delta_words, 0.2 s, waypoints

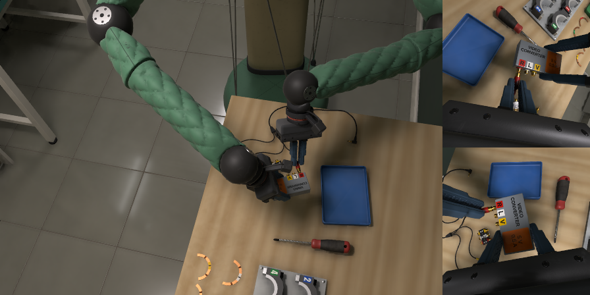R 54 1139 515, 49 86 10, 21 0 -98, 52. L 101 1134 590, -4 85 -53, -96 -18 -21, 10. Camera 1264, -8 87 49, 100 9 0

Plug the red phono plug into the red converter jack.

R right 1 away 1 tipaway 0 close 10 L right 2 down 1 near 8 tipaway 1 close 9
